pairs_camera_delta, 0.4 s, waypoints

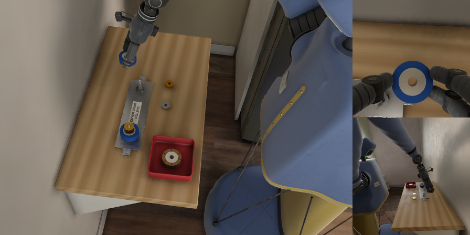R -157 -207 1195, -39 50 77, 12 -80 59, 48, tips 0 -36 177, 15 35 178, -15 35 178. Base. Camera 968, 6 -58 -81

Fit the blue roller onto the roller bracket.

position x=+42 y=+58 z=-25 rotation rx=+0.4 ry=-5.1 rz=-7.4 grip=-15 thumb thumb_x=+0 thumb_y=+12 thumb_z=-3 index index_x=+0 index_y=-10 index_z=-2 middle middle_x=+0 middle_y=-10 middle_z=-2 | base forward=+0 left=+0 turn_left=+0.0
